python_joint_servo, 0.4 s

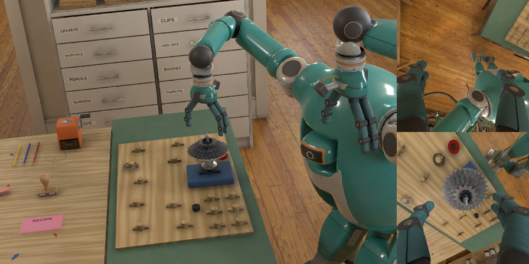R joints 78 109 -47 132 111 -86 -75, 338 -337 201, 2 2 -100, -53 85 0, 110, tips 0 -64 146, 12 63 147, -12 63 147. L joints 28 137 28 96 -36 112 -56, 302 320 470, 0 0 -100, 0 -100 0, 126, tips 0 75 145, 12 -74 147, -12 -74 147. Torso joints 436. Base. Camera 1024 1226 1092, -34 -81 -47, -90 42 -7
right.servo_j([1.368, 1.910, -0.816, 2.308, 1.935, -1.497, -1.309])
right.gripper.move(0.110)
right.move_thumb(0.000, -0.064, 0.146)
right.move_index(0.012, 0.063, 0.147)
right.move_middle(-0.012, 0.063, 0.147)
left.servo_j([0.495, 2.392, 0.483, 1.670, -0.621, 1.951, -0.981])
left.gripper.move(0.126)
left.move_thumb(0.000, 0.075, 0.145)
left.move_index(0.012, -0.074, 0.147)
left.move_middle(-0.012, -0.074, 0.147)
torso.move(0.436)
base.move(0.000, 0.000, 0.000)

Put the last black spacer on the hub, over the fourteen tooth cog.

right.servo_j([1.422, 2.061, -0.908, 2.270, 1.984, -1.484, -0.854])
right.gripper.move(0.083)
right.move_thumb(0.000, -0.053, 0.146)
right.move_index(0.012, 0.044, 0.146)
right.move_middle(-0.012, 0.044, 0.147)
left.servo_j([0.497, 2.393, 0.484, 1.669, -0.620, 1.953, -0.980])
